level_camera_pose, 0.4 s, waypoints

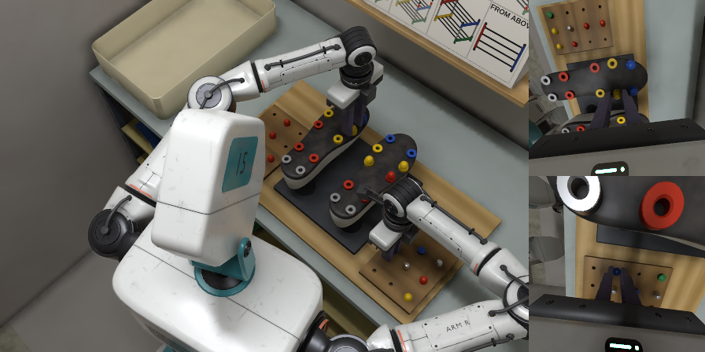R 179 1305 571, 0 100 0, 71 0 70, 17. L 106 1157 824, 0 100 0, 71 0 71, 25. Base. Camera 1344, -7 85 52, 100 8 0
R545826393500600500571500570017 L526789456500600500571500571025 B500500500

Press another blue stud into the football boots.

R545825393500600500571500570000
